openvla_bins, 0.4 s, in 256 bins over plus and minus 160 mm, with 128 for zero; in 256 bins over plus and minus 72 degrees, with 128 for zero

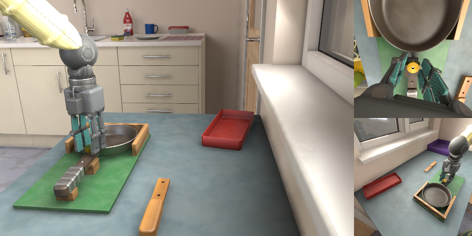R -222 64 838, 2 94 34, 93 10 -36, 37. Camera 409, -3 -94 -33

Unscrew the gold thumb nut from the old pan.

128 128 128 128 128 128 44
